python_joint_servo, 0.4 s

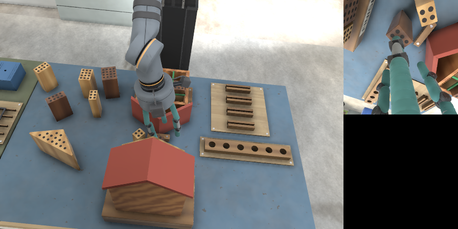R joints 18 -20 68 55 -3 63 -4, 721 33 943, 6 21 -98, -32 -92 -21, 65. Torso joints 874. Base. Camera 1177 45 1666, -58 0 -81, -8 100 6
arm.servo_j([0.313, -0.356, 1.179, 0.963, -0.046, 1.104, -0.069])
arm.gripper.move(0.065)
torso.move(0.874)
base.move(0.000, 0.000, 0.000)

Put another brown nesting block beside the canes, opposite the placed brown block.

arm.servo_j([0.239, -0.232, 1.293, 0.718, -0.080, 1.248, -0.107])
